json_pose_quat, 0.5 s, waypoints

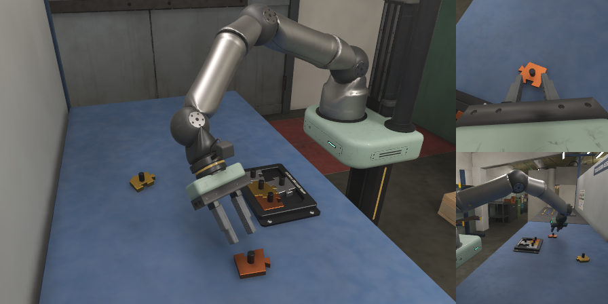R 560 457 63, -25 63 -73, 93 37 0, 33. Base. Camera 748 951 517, -28 -84 -47, -95 31 0
{"arm": {"position": [0.560, 0.457, 0.063], "rotation": [0.305, -0.523, -0.769, -0.205], "gripper": 0.033}, "base": [0.000, 0.000, 0.000]}

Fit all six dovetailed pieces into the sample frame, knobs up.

{"arm": {"position": [0.549, 0.484, 0.032]}}
